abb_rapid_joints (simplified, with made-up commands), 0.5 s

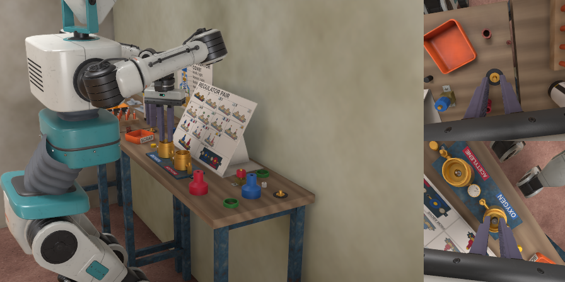R joints 104 2 -105 100 -78 73 -129, 348 59 77, 0 0 -100, -69 72 0, 18. L joints 98 69 -109 107 89 -78 36, 426 365 39, 1 0 -100, 2 100 0, 24. Torso joints 255. Base. Camera -354 -1477 629, 47 82 -32, 87 -50 0
T_ROB_R: MoveAbsJ [104.3,1.5,-105.1,99.8,-77.9,73.4,-129.2], v10, fine, tool0;
T_ROB_R: g_MoveTo 18.3;
T_ROB_L: MoveAbsJ [98.3,69.3,-108.8,106.6,89.3,-78.4,35.7], v10, fine, tool0;
T_ROB_L: g_MoveTo 24.0;
Set_torso [254.7];
Set_base [0.0,0.0,0.0];

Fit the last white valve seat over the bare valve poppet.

T_ROB_R: MoveAbsJ [107.8,18.2,-107.5,111.1,-78.0,73.4,-126.5], v200, fine, tool0;
T_ROB_R: g_MoveTo 25.0;
